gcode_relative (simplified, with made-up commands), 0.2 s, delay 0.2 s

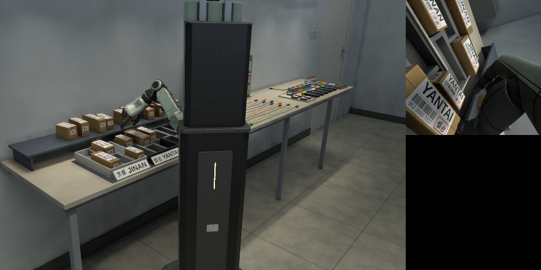R 493 351 52, 41 37 -83, -66 75 0, 39, tips 20 16 149, 20 96 150, 8 52 81, -13 50 72. Base. Camera -1389 237 666, 93 -14 -34, -14 -99 3

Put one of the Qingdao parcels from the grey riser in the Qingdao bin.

G91 G1 X2.5 Y44.6 Z17.7 A0.3 B-0.2 C-0.4 S39.7
M100 (middle) 0.0 0.7 1.7
